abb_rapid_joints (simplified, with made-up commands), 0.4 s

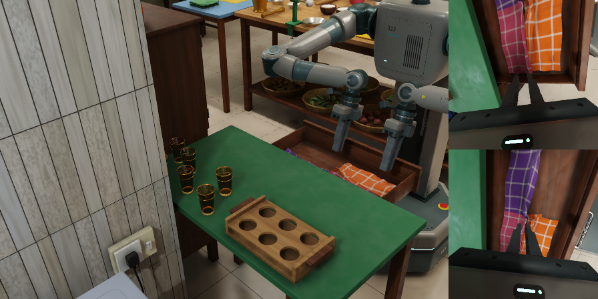R joints 78 17 -94 123 -119 95 15, 495 -5 759, 28 -1 -96, -96 0 -28, 12. L joints 80 48 -95 137 56 -87 0, 501 201 772, 34 0 -94, -94 1 -34, 22. Torso joints 588. Base. Camera 1695 837 1648, -53 -67 -52, -76 65 -7
T_ROB_R: MoveAbsJ [78.2,17.2,-93.7,122.7,-119.2,95.3,15.2], v10, fine, tool0;
T_ROB_R: g_MoveTo 12.0;
T_ROB_L: MoveAbsJ [79.7,48.0,-94.7,136.8,56.2,-86.6,0.1], v10, fine, tool0;
T_ROB_L: g_MoveTo 22.1;
Set_torso [588.0];
Set_base [0.0,0.0,0.0];

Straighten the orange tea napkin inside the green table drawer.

T_ROB_R: MoveAbsJ [74.3,20.3,-94.1,118.1,-113.1,91.6,8.7], v150, fine, tool0;
T_ROB_R: g_MoveTo 9.0;
Set_base [-0.1,0.0,0.0];
